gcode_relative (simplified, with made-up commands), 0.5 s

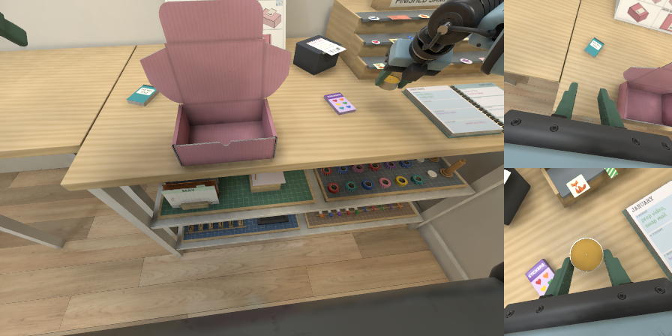R 689 -441 876, 48 -17 -86, -33 -94 0, 49. L 548 286 1065, 63 1 -78, 0 -100 -1, 34. Base. Camera 228 -8 1162, 59 -7 -80, -11 -99 0

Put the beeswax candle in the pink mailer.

T1 G91 G1 X-0.9 Y3.9 Z11.7 A0.0 B0.0 C0.0 S46.0
